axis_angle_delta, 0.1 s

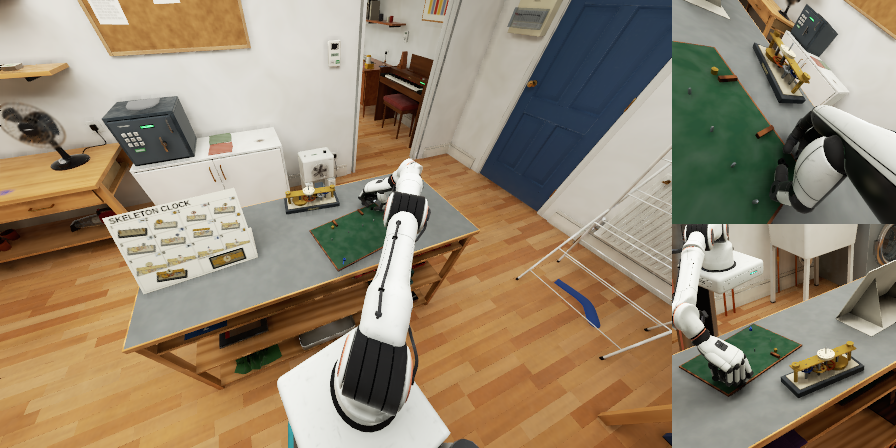R 654 -491 13, 0 0 -100, 91 43 0, 11, tips 24 43 155, 25 90 157, 9 62 106, -14 57 94, -30 56 85. Camera 11 112 783, 60 -36 -72, -52 -86 0

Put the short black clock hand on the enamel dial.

position: 0.1 0.0 -0.5; gripper: 1.1; thumb: 0.0 0.0 0.0; index: 0.0 0.0 0.0; middle: 0.0 -0.1 0.0; ring: 0.0 0.0 0.0; little: 0.0 0.0 0.0
